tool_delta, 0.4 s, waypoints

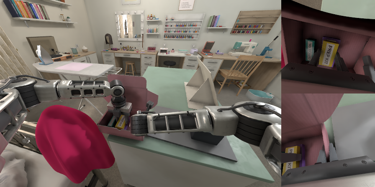R 26 412 328, 14 76 63, 98 0 -21, 9. L -102 415 348, 0 100 0, 97 0 -24, 44. Base. Head 16 34. Camera 454, 0 56 83, 100 0 0

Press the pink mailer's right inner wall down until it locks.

R494508512498504501491 L498499504500499500490 B500500500
